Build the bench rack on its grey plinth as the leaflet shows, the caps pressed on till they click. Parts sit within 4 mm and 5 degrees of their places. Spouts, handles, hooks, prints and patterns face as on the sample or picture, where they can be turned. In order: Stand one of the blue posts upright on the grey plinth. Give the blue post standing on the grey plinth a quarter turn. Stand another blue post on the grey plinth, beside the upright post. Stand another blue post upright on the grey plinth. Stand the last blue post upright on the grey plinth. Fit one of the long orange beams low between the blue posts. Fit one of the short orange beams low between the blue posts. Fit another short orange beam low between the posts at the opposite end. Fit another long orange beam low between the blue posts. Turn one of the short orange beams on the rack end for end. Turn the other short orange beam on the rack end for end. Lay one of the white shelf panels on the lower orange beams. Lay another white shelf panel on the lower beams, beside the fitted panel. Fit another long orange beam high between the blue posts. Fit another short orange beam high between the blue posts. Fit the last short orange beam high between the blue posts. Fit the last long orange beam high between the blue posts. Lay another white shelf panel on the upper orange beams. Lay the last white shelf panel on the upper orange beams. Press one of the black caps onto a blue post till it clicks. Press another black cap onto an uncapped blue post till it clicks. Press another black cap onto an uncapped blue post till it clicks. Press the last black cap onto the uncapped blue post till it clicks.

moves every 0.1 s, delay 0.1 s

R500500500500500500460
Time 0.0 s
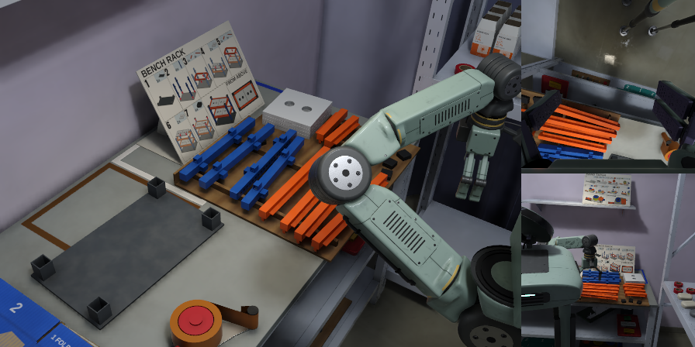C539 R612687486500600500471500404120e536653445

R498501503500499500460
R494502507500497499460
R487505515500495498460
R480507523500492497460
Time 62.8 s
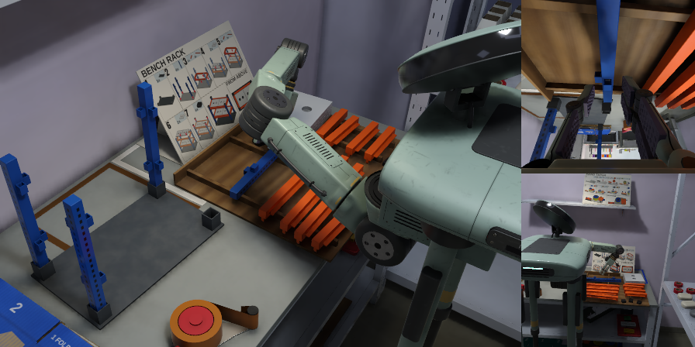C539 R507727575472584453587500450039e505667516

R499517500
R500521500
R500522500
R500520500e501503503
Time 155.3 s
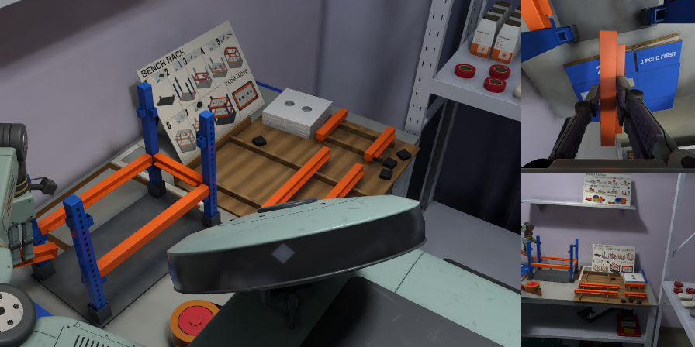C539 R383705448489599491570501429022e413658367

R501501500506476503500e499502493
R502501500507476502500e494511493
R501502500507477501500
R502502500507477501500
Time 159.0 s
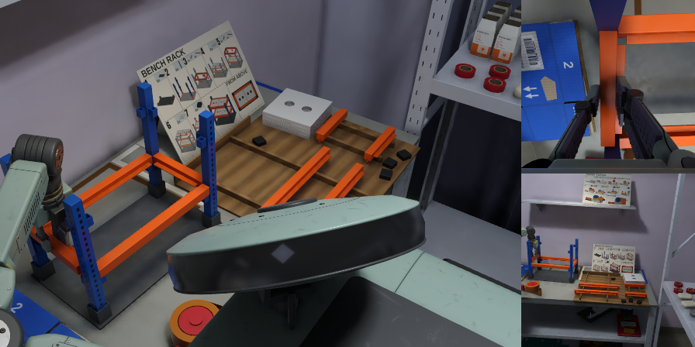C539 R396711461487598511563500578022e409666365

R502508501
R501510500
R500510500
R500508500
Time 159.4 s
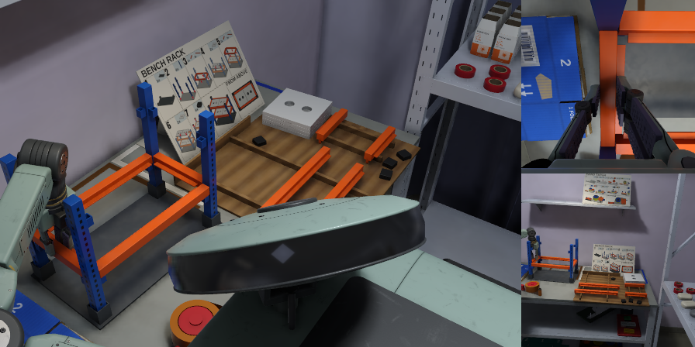C539 R397715461486598511560500580022e409667365

R500505500
hold
hold
R500502500500500500515
hold
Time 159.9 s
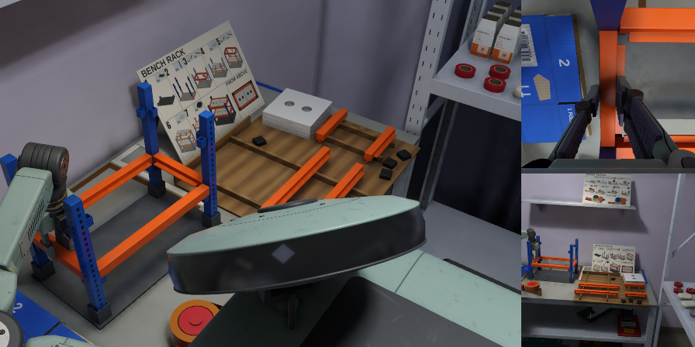C539 R397716461486598511560500580022e409668365

hold
hold
hold
hold
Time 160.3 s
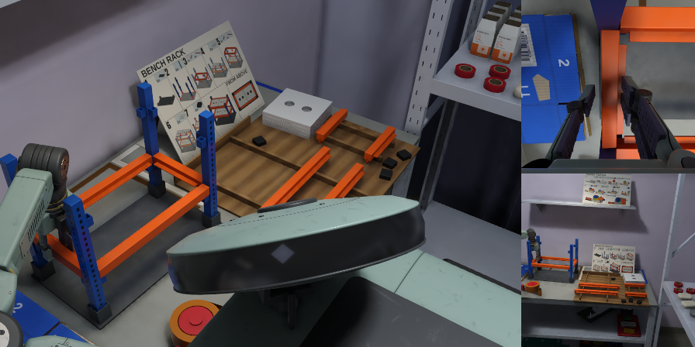C539 R397717461486598511560500580037e409668365

R500496500
R500491500
R503486503
R507484510
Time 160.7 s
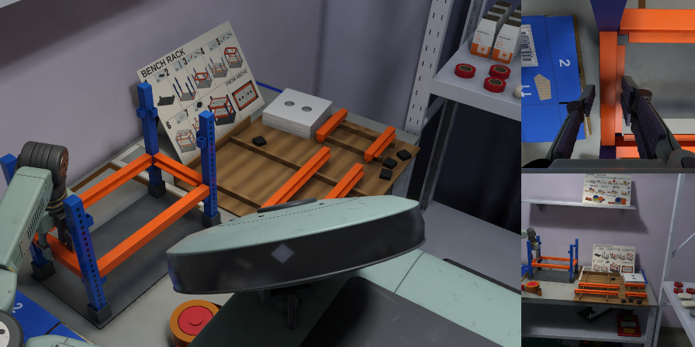C539 R397715461486598511560500580037e409667365

R512487517
R517492522
R519492525500501499512
R521486529501504498500
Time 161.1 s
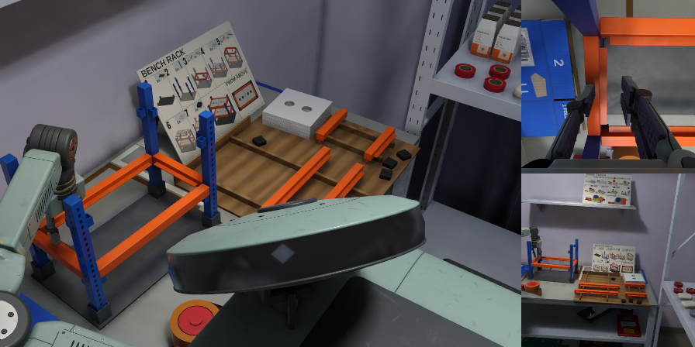C539 R402710468486598511560500580037e411664372

R522478532502508496500
R524470534503511495500
R525466534503512495500
R525466534503512495500
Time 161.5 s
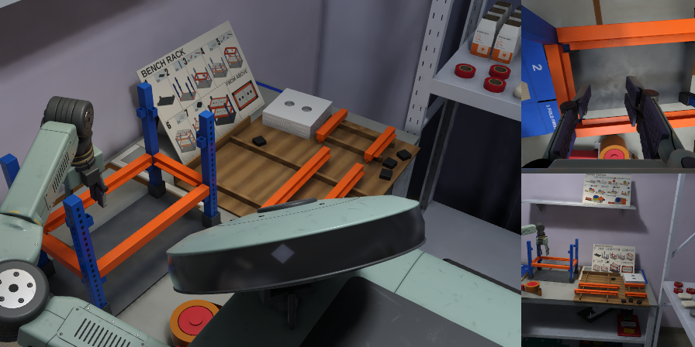C539 R411701481493599514568494573049e414662385

R525467532503512495500
R522472528503510496500
R517479521502507498500
R512486514501505498500
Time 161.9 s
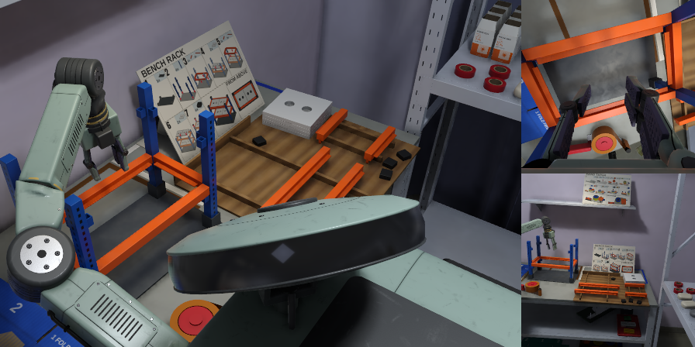C539 R421687495503598518579486560049e421659399

R506493508
R502497503
hold
hold
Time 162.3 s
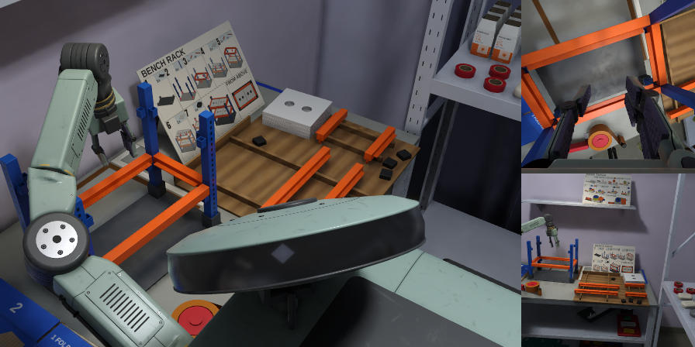C539 R425683499506598519581484556049e424658404

hold
B500499500
B500497500
B500494500
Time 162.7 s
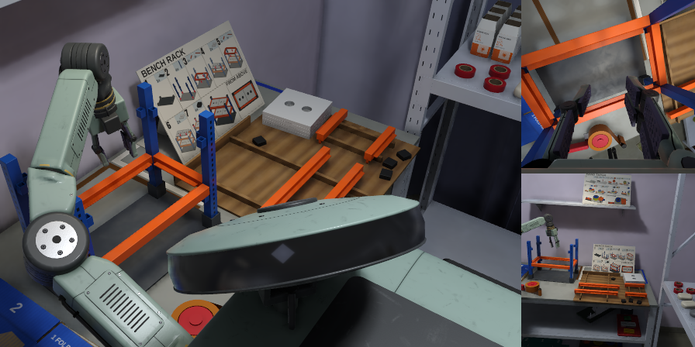C539 R425683499505598519581484556049e424658404

B499491500
B499488500
B499485500
B499482500
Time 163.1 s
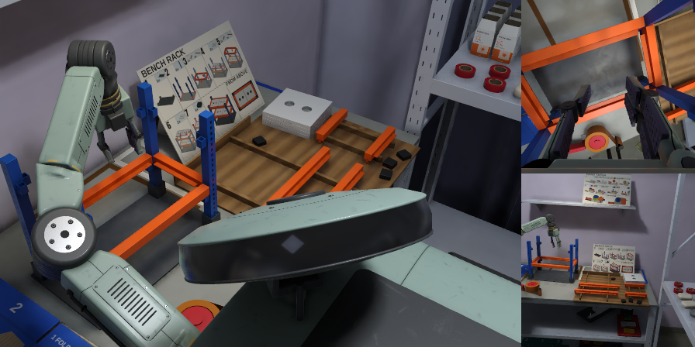C539 R428683502505598519581484556049e426658407

B499480500
B499477500
B499474500
B498471500
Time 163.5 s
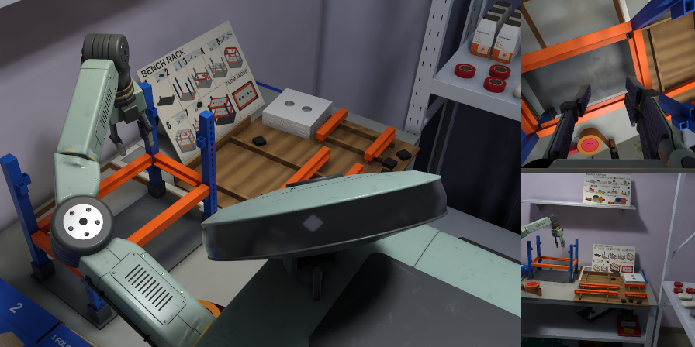C539 R433683510506598519581484556049e432658414

B498470500
B498468500
B498465500
B498462500
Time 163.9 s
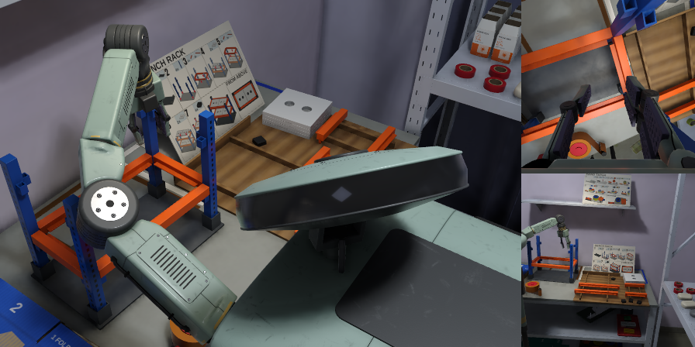C539 R441683520506598519581484556049e439658424

B498461501
B498459501
B498458500
B498458500
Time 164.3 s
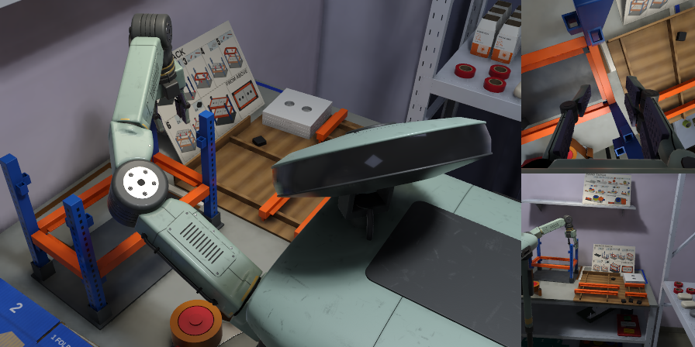C539 R451683534505598519581484556049e450658437

B497456500
B497455500
B497454500
B498455500
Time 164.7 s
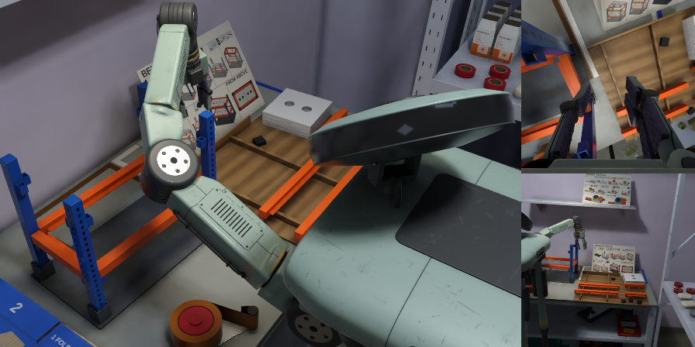C539 R463683549505598519581484556049e461658453

B498455500
B498454500
B497454500
B497454500
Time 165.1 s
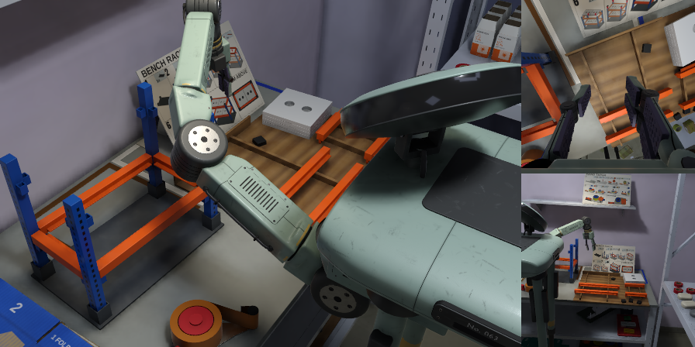C539 R475683565505598519581485556049e473658468

B497455501
B498457501
B498458500
B498459500
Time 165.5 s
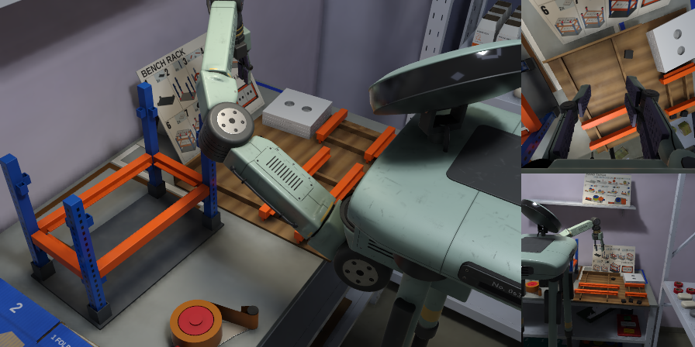C539 R486683580505598519581485557049e485658484

B498460500
B498462500
B498463500
B498466500
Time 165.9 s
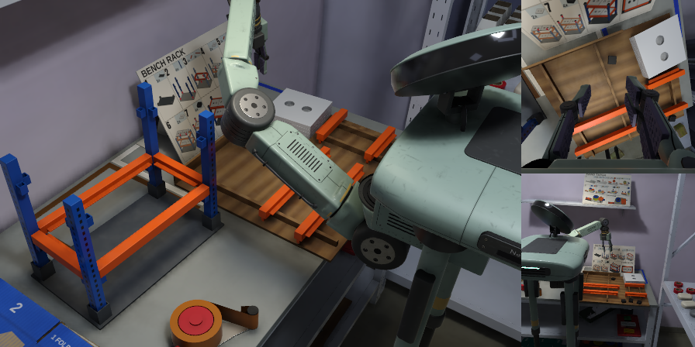C539 R495683593505598519581485557049e495658498

B498468500
B498470500
B498472500
B498474500
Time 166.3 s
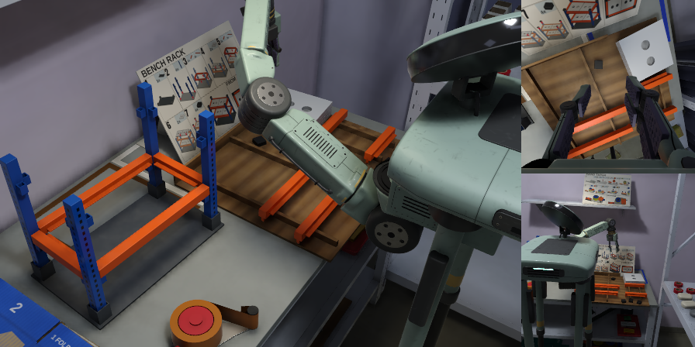C539 R505683605505598519581484557049e504658509

B499477500
B499480500
B499483500
B499486500
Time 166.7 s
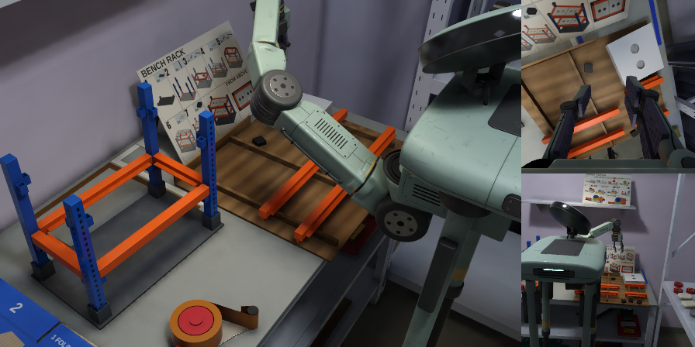C539 R511683613505598519581485557049e510658517

B500489500
B500492500
B500495500
hold
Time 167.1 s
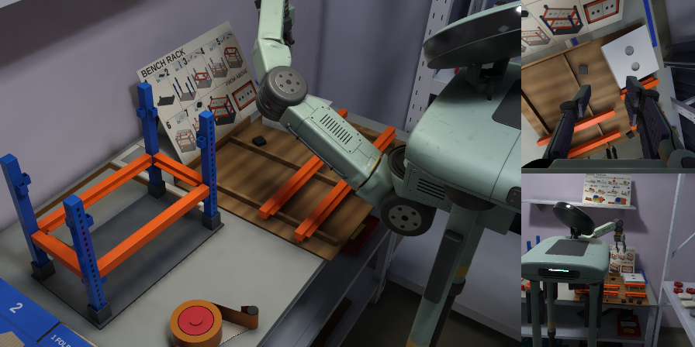C539 R513683616505598519581485557049e513658521

hold
hold
R502503501500502500500
R506506503499505501500
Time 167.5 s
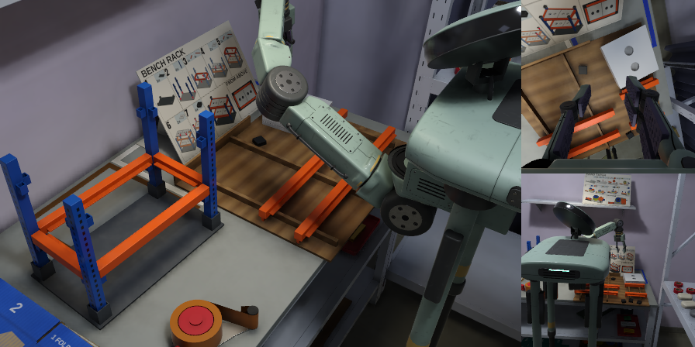C539 R514683616505598519581485556049e513658522

R510511506498509501500
R513516509498513501500
R517522511498517502500
R520524512497520503500
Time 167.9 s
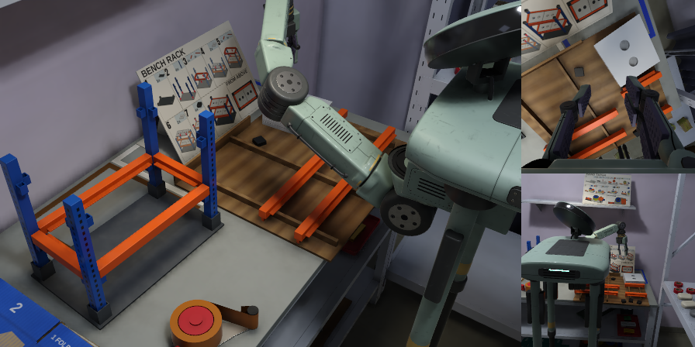C539 R518688619507599516589487543049e514660525

R523527513497522503500
R523527514497522503500
R523528513497522503500
R523527513498522503500
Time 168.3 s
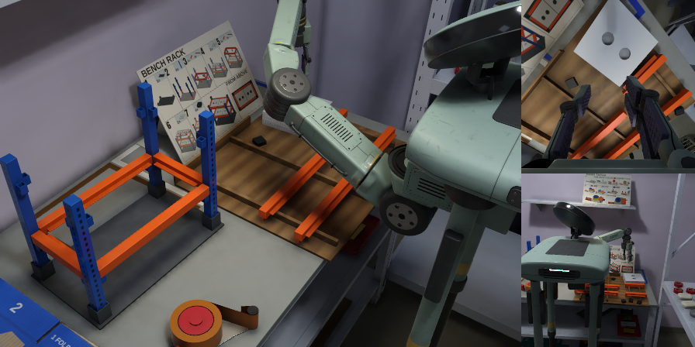C539 R527698624506599510598492517049e517665533

R523527512498522503500
R523527512498522503500
R523527512498522503500
R523527512498521503500
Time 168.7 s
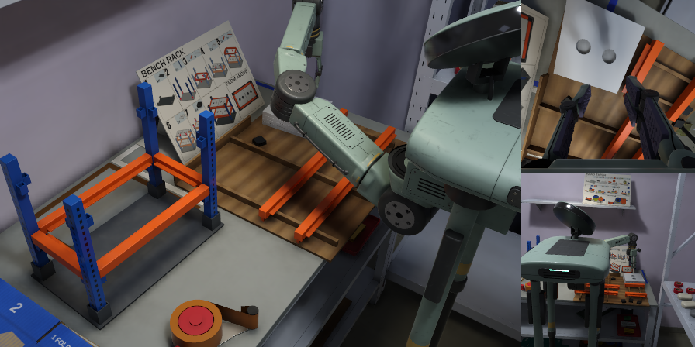C539 R537710630504600504599497484049e521671540

R520523510498518502500
R516519508499515502500
R511513506499511502500
R507508503499507501500
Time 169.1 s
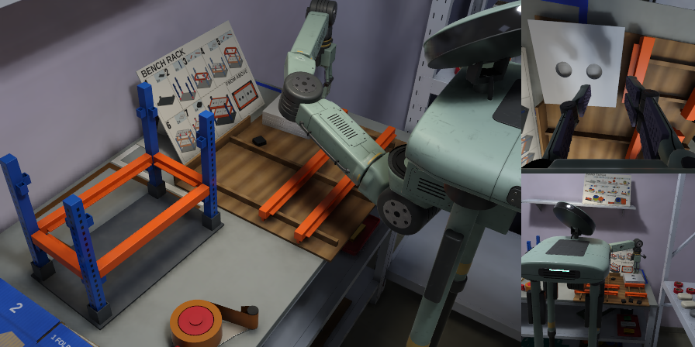C539 R546721635500600501589500455049e526676547

R503504501500503500500
R501501500
hold
hold
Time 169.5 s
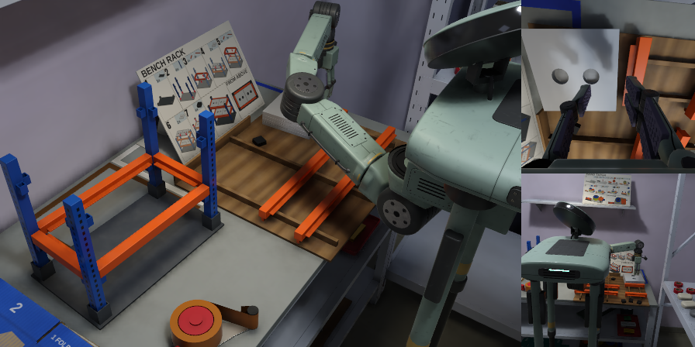C539 R547723635500600500587500451049e527677548

hold
hold
R499499500
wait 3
R501506501
R501513501
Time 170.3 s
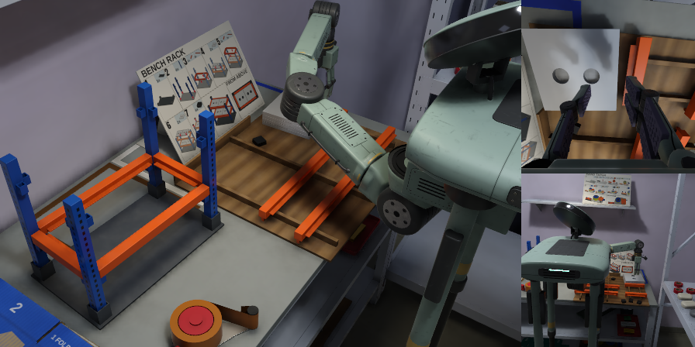C539 R547722635500600500587500451049e527677548

R501522500
R500528500
R500529500
R501525500
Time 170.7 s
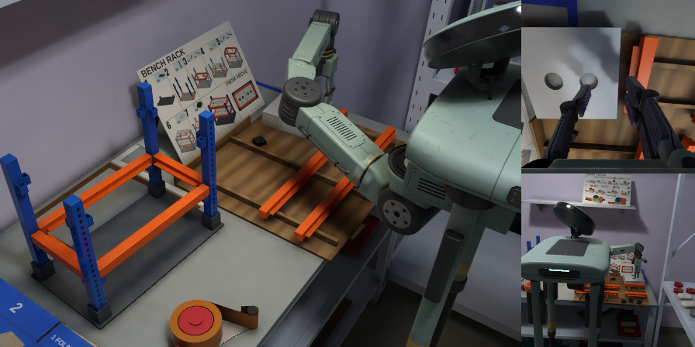C539 R547731635500600500587500451049e525681548

R500519500
R500513500
R500507500
hold
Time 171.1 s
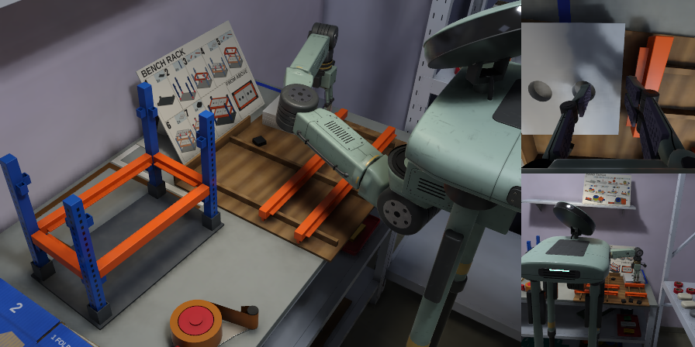C539 R548740635500600500587500452049e524685548

hold
R500500500500500500478
hold
hold
